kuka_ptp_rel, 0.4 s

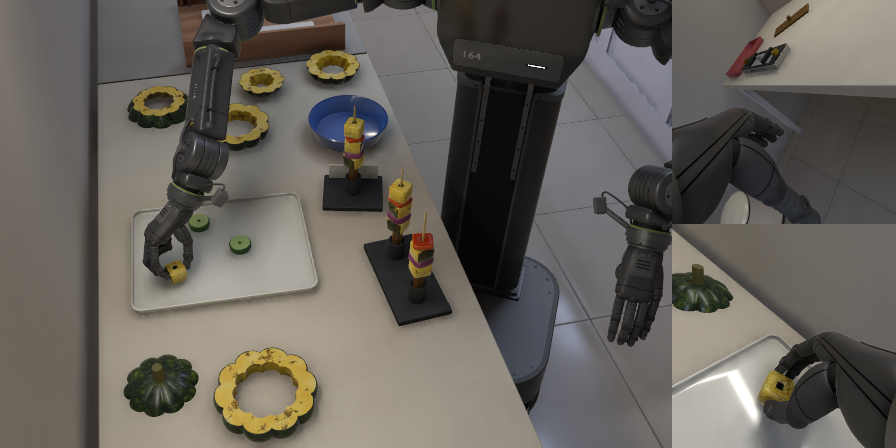R joints 77 67 -105 81 49 -36 90, 585 -464 829, 19 21 -96, 74 -68 0, 26, tips 13 20 104, 20 59 105, 5 59 105, -8 34 53, -18 33 48. L joints 52 66 -65 119 42 -66 57, 502 259 886, 0 0 -100, -100 0 0, 81, tips 13 10 103, 18 -89 104, 3 -90 105, -11 -90 102, -24 -88 86. Torso joints 705. Base. Camera 1397 91 1850, -68 -22 -70, -31 95 0

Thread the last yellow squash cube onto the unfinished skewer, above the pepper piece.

R: PTP_REL {A1 3.15, A2 2.51, A3 2.45, A4 13.25, A5 -1.36, A6 -7.11, A7 -1.05}
R: GRIP(11.3)
R: SET_ring({ring_x 0.0, ring_y 0.0, ring_z -1.4})
R: SET_little({little_x -0.5, little_y 0.0, little_z -1.8})
